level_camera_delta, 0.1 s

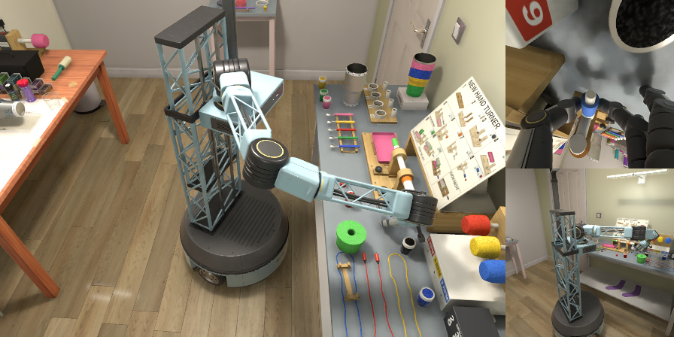R 525 1068 843, 25 77 59, -96 28 5, 23, tips 0 -25 175, 30 94 176, 0 22 177, -30 94 176. Base. Camera 1132, -2 70 71, 100 3 0

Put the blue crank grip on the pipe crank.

R500500500500500500501t500499500i500500500m500501500 B500500500
